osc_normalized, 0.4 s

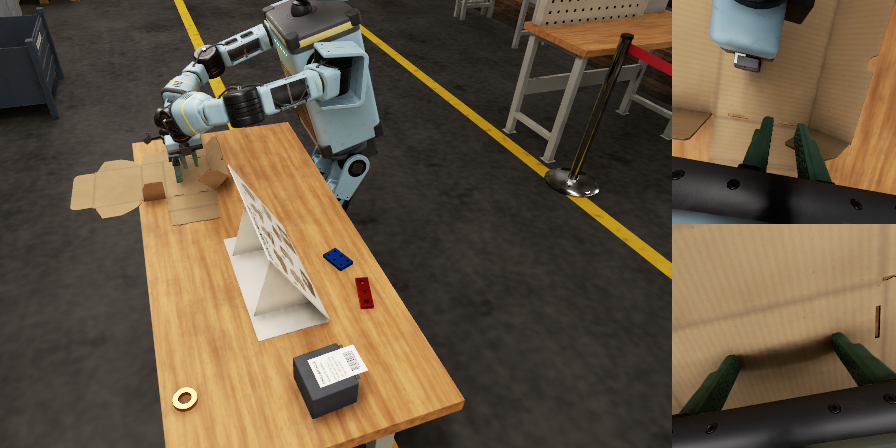R 534 -4 815, 1 0 -100, 0 -100 0, 103. L 488 119 910, -11 -20 -97, -99 3 10, 25. Base. Camera 532 1650 1810, -28 -74 -62, -94 33 3

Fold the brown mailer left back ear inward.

[0.000, 0.000, 0.000, 0.000, 0.000, 0.000, -0.89, 0.534, 0.096, 0.038, 0.164, -0.140, 0.029, -0.70, 0.000, 0.000, 0.000]
